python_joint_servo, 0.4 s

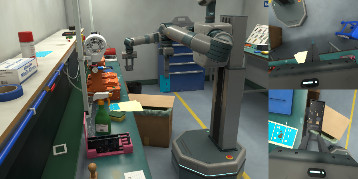R joints 71 60 -75 102 67 -102 129, 581 -479 81, 0 -30 -95, -100 0 0, 35. L joints 95 66 -78 130 102 -102 -116, 444 337 238, 0 1 -100, 1 100 1, 0. Torso joints 628. Base. Camera 780 1656 632, -10 -94 -33, -99 12 -3
right.servo_j([1.248, 1.051, -1.314, 1.780, 1.174, -1.774, 2.252])
right.gripper.move(0.035)
left.servo_j([1.653, 1.156, -1.357, 2.261, 1.777, -1.777, -2.020])
left.gripper.move(0.000)
torso.move(0.628)
base.move(0.000, 0.000, 0.000)

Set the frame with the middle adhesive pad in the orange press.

right.servo_j([1.301, 1.100, -1.192, 1.951, 1.413, -1.839, 2.372])
right.gripper.move(0.042)
left.gripper.move(0.001)
